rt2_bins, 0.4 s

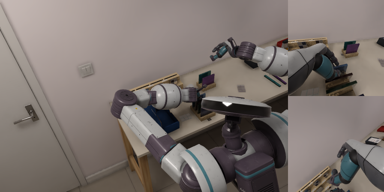R 714 -307 403, 55 59 -59, 70 -71 -7, 33, tips 24 21 137, 24 95 138, 8 54 93. L 705 -215 108, 1 -54 -84, -100 1 -1, 16, tips 22 -39 153, 30 -77 155, 6 -76 154. Base. Camera -408 534 1361, 70 -23 -67, -41 -91 -11

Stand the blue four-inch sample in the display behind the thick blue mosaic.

0 128 128 128 128 128 128 73 128 105 141 131 153 140 126 166 175 128 128 128 128 128 128 219 128 128 128 128 128 128 128 128 128 128 128 128
